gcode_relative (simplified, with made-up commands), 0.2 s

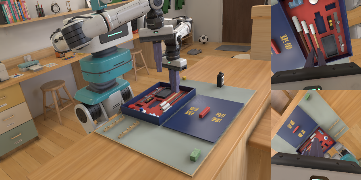R 470 -88 246, 0 -1 -100, -82 -57 1, 0. L 421 91 63, 0 0 -100, -98 19 0, 14. Base. Camera 1000 -792 554, -64 66 -41, 75 65 -14

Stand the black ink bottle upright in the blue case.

T2 G91 G1 X12.5 Y25.1 Z8.4 A-0.1 B-0.1 C-8.4 S13.7
